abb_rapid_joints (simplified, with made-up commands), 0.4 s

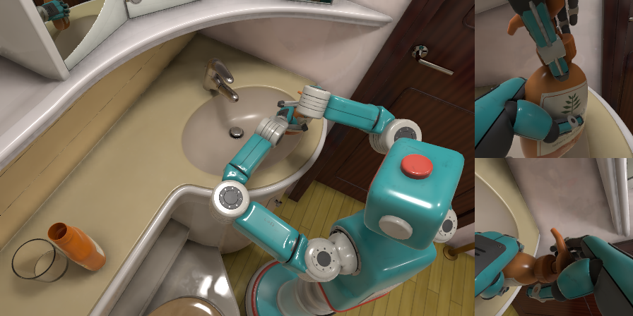R joints 133 -9 -99 54 -103 107 -97, 425 10 1010, 6 -23 -97, 82 -54 18, 49, tips 10 1 83, 14 60 83, 3 61 83, -8 61 80, -18 62 71. L joints 107 47 -92 101 97 -28 48, 431 15 941, -4 -72 -70, -93 28 -23, 36, tips 20 -8 81, 13 -54 83, 2 -53 83, -9 -52 80, -18 -50 73. Torso joints 225. Camera 6 412 1630, 44 -24 -87, -31 -94 10
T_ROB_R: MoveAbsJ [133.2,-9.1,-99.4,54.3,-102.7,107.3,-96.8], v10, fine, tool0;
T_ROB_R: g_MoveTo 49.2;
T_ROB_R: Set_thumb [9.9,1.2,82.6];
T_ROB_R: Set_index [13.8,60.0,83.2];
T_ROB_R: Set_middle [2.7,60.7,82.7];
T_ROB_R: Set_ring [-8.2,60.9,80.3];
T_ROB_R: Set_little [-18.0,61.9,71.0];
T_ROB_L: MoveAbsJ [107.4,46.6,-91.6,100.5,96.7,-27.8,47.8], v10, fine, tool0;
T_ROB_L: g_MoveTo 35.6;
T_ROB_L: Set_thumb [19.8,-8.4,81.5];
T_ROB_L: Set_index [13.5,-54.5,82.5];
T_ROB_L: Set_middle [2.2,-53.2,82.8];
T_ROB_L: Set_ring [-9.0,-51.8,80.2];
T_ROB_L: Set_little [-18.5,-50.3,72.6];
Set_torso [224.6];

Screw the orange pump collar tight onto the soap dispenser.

T_ROB_R: MoveAbsJ [133.0,-8.8,-99.6,55.1,-102.7,107.2,-96.3], v10, fine, tool0;
T_ROB_R: Set_thumb [10.0,1.0,82.6];
T_ROB_R: Set_index [13.8,60.2,83.2];
T_ROB_R: Set_middle [2.7,60.8,82.7];
T_ROB_R: Set_ring [-8.2,60.7,80.3];
T_ROB_R: Set_little [-18.0,62.1,71.2];
T_ROB_L: MoveAbsJ [107.5,46.6,-91.6,100.5,96.7,-27.9,47.7], v10, fine, tool0;
T_ROB_L: g_MoveTo 21.0;
T_ROB_L: Set_thumb [19.3,-58.4,44.0];
T_ROB_L: Set_index [12.9,-21.1,69.5];
T_ROB_L: Set_middle [3.2,-35.1,76.8];
T_ROB_L: Set_ring [-7.6,-45.1,79.3];
T_ROB_L: Set_little [-18.4,-50.2,72.6];
